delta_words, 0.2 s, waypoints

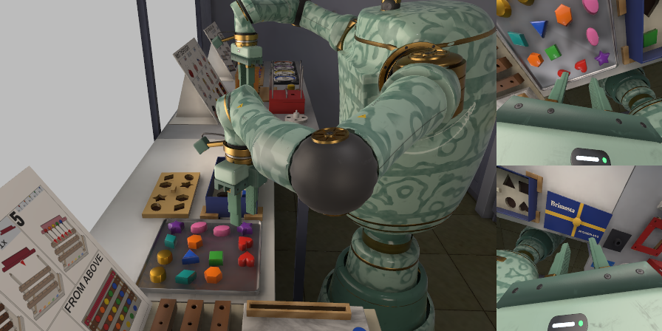R -9 295 1155, -1 100 0, -47 0 88, 36. L -14 417 651, 0 100 1, 59 0 81, 40. Base. Camera 1367, -1 43 90, 100 1 0

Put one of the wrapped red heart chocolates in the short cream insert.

R right 1 up 1 tipaway 0 L down 44 near 42 tipnear 1 cw 17 B500500500
